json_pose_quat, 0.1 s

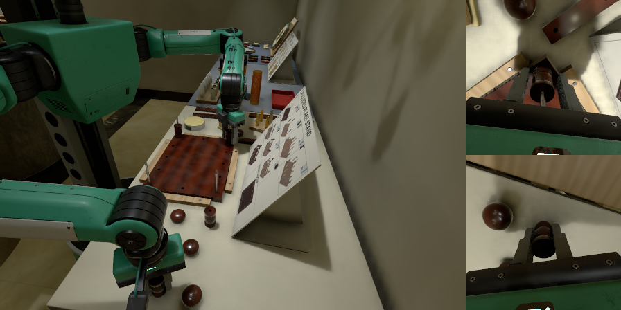R 646 -446 23, 0 0 -100, -74 -67 0, 27. L 565 112 40, 1 1 -100, 87 -49 0, 43. Base. Camera 844 -609 514, -28 76 -58, 93 37 5
{"right": {"position": [0.646, -0.446, 0.023], "rotation": [0.001, 0.914, -0.406, 0.001], "gripper": 0.027}, "left": {"position": [0.565, 0.112, 0.040], "rotation": [0.002, -0.863, -0.504, -0.005], "gripper": 0.043}, "base": [0.000, 0.000, 0.000]}

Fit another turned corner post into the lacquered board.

{"right": {"position": [0.636, -0.433, 0.052], "gripper": 0.000}, "left": {"position": [0.565, 0.112, 0.048]}}
